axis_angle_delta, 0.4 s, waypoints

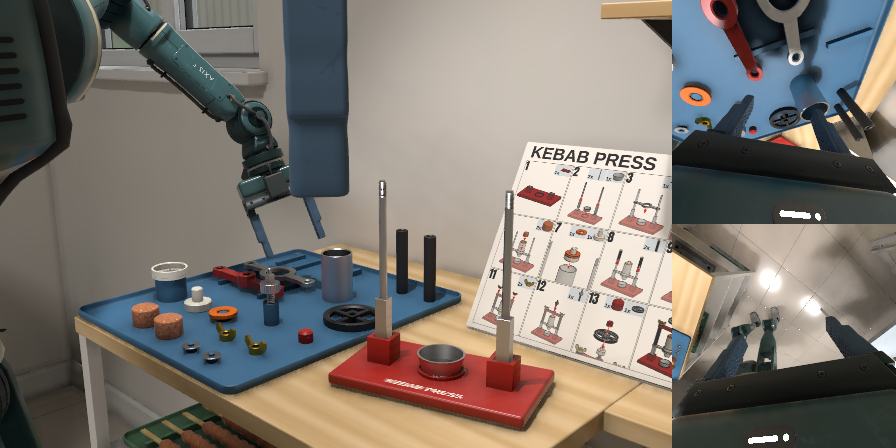R 378 -325 382, 0 0 -100, 0 -100 0, 110. L 338 548 104, 33 -21 -92, 93 25 27, 80. Base. Camera 376 -652 425, 3 97 -24, 100 -3 -2

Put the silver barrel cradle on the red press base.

right position: 0.0 0.0 0.0
left position: -3.3 9.6 -3.8; rotation: 0.53 0.62 -0.58 27.0
base: 0.0 0.0 0.0
